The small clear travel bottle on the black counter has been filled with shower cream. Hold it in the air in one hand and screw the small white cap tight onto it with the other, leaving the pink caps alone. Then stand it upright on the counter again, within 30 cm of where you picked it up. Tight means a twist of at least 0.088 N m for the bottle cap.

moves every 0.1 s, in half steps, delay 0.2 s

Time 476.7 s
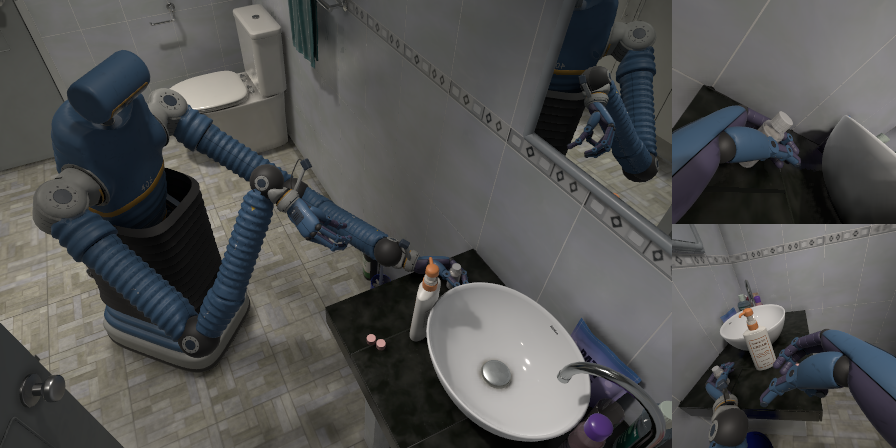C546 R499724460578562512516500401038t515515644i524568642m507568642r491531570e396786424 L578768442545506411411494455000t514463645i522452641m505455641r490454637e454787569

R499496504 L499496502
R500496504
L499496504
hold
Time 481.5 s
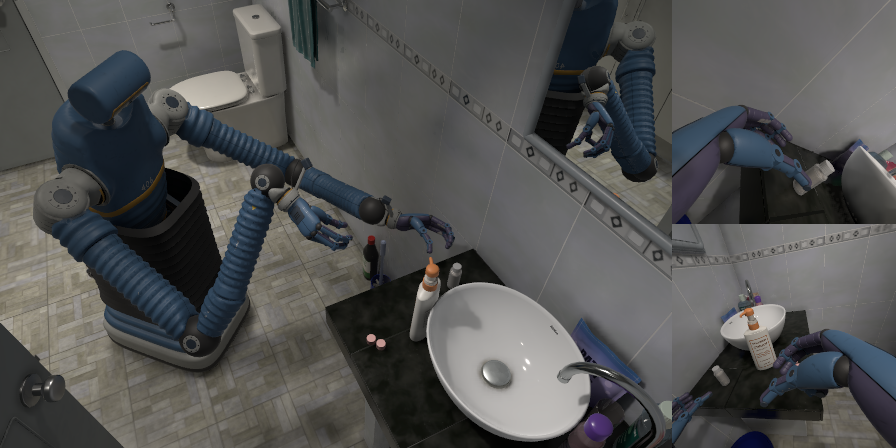C546 R499724460578562512516500401038t515515644i524568642m507568642r491531570e397786424 L568760479545506411411494455058t515495643i523422642m506422642r490422637e454796608

hold
hold
hold
hold
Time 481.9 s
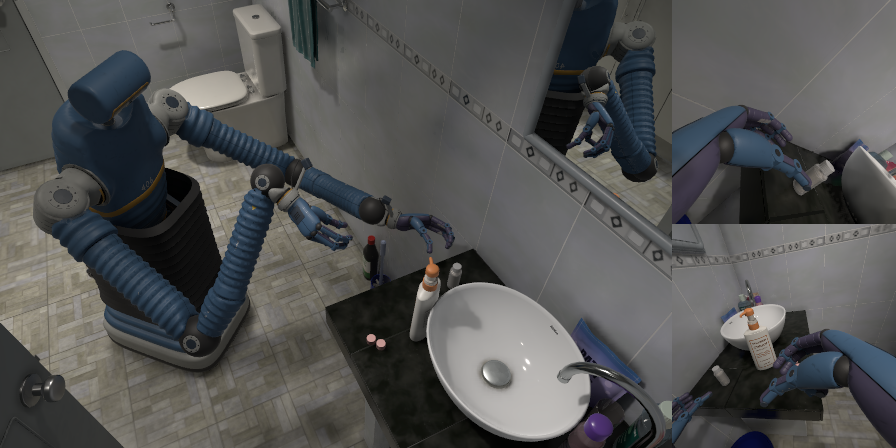C546 R499724460578562512516500401038t515515644i524568642m507568642r491531570e397786424 L568760479545506411411494455058t515495643i523422642m506422642r490422637e454796608

hold
hold
hold
hold
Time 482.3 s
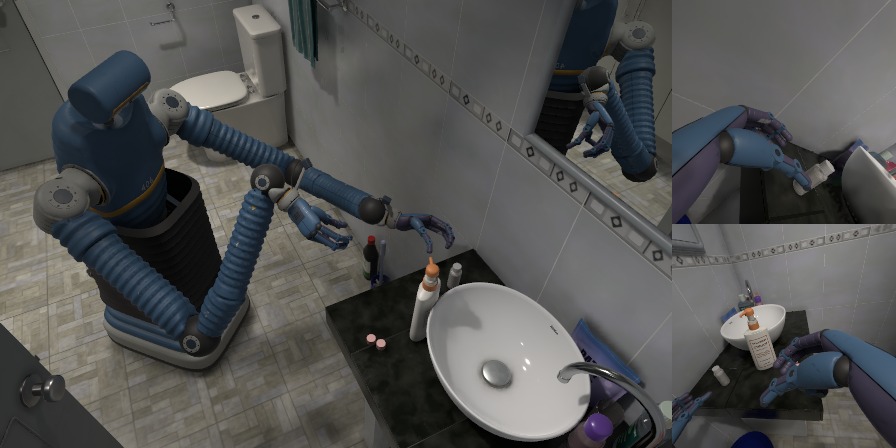C546 R499724460578562512516500401038t515515644i524568642m507568642r491531570e397786424 L568760479545506411411494455058t515495643i523422642m506422642r490422637e454796608

hold
hold
hold
hold
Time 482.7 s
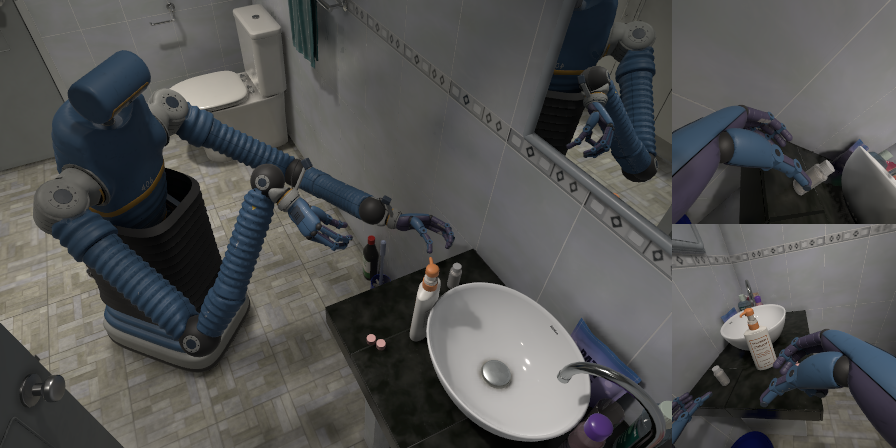C546 R499724460578562512516500401038t515515644i524568642m507568642r491531570e397786424 L568760479545506411411494455058t515495643i523422642m506422642r490422637e454796608

hold
hold
hold
hold
